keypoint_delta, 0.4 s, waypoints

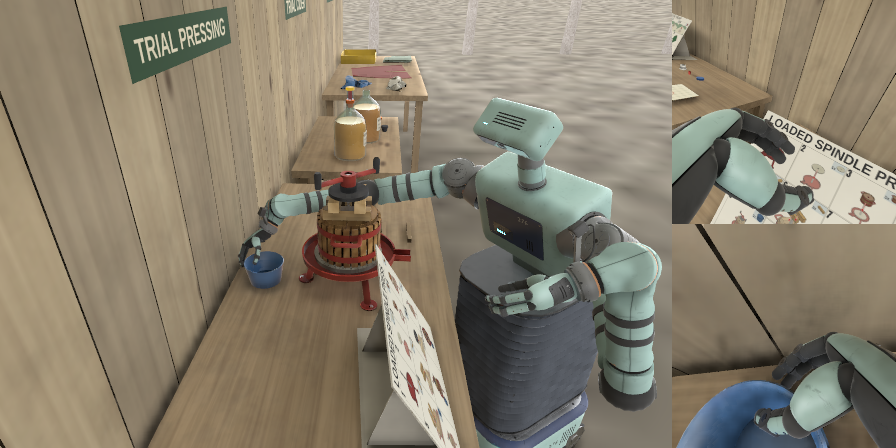R -283 769 1147, -2 54 -84, -83 45 31, 31, tips 13 17 104, 20 61 105, 6 60 105. L 273 484 611, -65 50 57, 66 0 76, 34, tips 12 -16 104, 20 -63 105, 5 -62 105. Base. Camera 816, -1 48 87, 100 2 0

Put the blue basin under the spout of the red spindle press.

R499508499490506505510495497t499506500i500494500m500492500 L500500500503500503497500497t500501500i500500500m500500500 B500500500
